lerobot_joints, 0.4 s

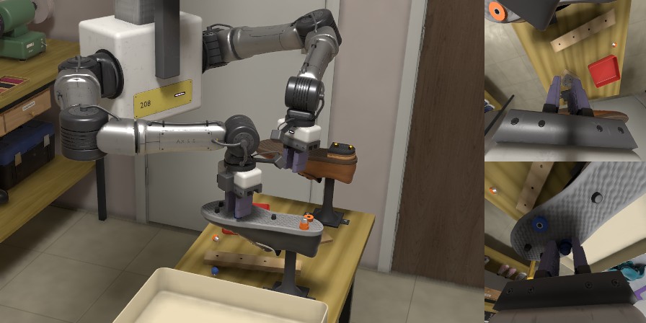R joints 92 38 -92 91 92 -89 -30, 575 -197 222, 0 0 -100, 99 -12 0, 24. L joints 110 10 -112 78 115 -73 -29, 574 -10 270, 0 -9 -100, -100 0 0, 18. Torso joints 310. Base. Camera 1586 -1257 1004, -63 66 -42, 72 70 3
{"right_j1.pos": 92.3, "right_j2.pos": 37.8, "right_j3.pos": -92.3, "right_j4.pos": 91.1, "right_j5.pos": 92.0, "right_j6.pos": -89.0, "right_j7.pos": -29.8, "right_grip.pos": 25, "left_j1.pos": 109.6, "left_j2.pos": 10.3, "left_j3.pos": -111.7, "left_j4.pos": 78.3, "left_j5.pos": 115.3, "left_j6.pos": -72.8, "left_j7.pos": -28.8, "left_grip.pos": 19, "t1.pos": 310.2, "forward.pos": 0.0, "left.pos": 0.0, "turn_left.pos": 0.0}

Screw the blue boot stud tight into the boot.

{"right_j1.pos": 92.0, "right_j2.pos": 37.7, "right_j3.pos": -91.7, "right_j4.pos": 90.9, "right_j5.pos": 91.8, "right_j6.pos": -89.5, "right_j7.pos": -81.3, "right_grip.pos": 25, "left_j1.pos": 109.8, "left_j2.pos": 10.3, "left_j3.pos": -111.9, "left_j4.pos": 78.3, "left_j5.pos": 115.6, "left_j6.pos": -72.7, "left_j7.pos": -28.9, "left_grip.pos": 19, "t1.pos": 309.0, "forward.pos": 0.2, "left.pos": 0.1, "turn_left.pos": 0.0}
